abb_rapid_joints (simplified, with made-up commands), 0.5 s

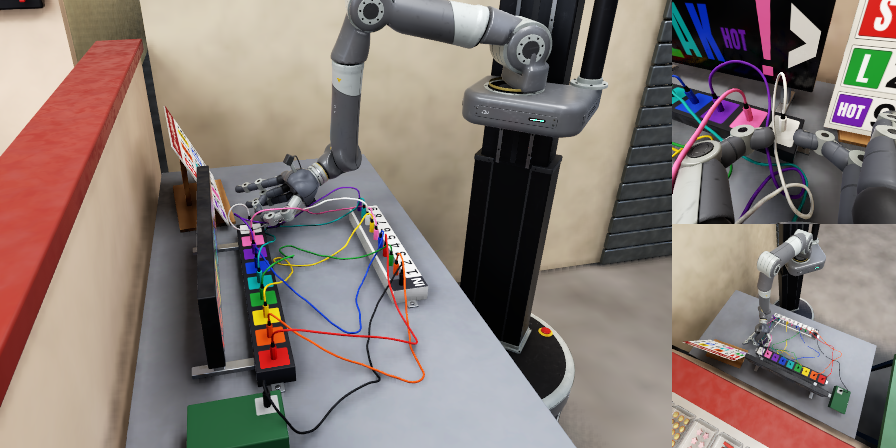R joints 51 69 -7 108 127 81 -104, 516 -482 865, 82 -41 -39, -45 -89 -2, 22, tips 0 -24 158, 30 121 160, 0 22 160, -30 124 158. Torso joints 877. Base. Camera 1479 369 1535, -74 -47 -48, -53 85 -1
MoveAbsJ [51.0,69.4,-7.5,108.3,126.9,80.7,-104.0], v10, fine, tool0;
g_MoveTo 22.0;
Set_thumb [0.0,-23.7,158.0];
Set_index [30.3,121.3,160.0];
Set_middle [0.0,21.6,159.9];
Set_ring [-30.3,124.2,157.5];
Set_torso [876.6];
Set_base [0.0,0.0,0.0];

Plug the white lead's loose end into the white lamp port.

MoveAbsJ [54.7,59.3,-10.8,119.6,118.6,84.4,-104.3], v200, fine, tool0;
g_MoveTo 21.8;
Set_thumb [0.0,-24.4,158.1];
Set_index [30.3,125.8,155.6];
Set_middle [0.0,22.1,160.0];
Set_ring [-30.3,124.4,157.4];
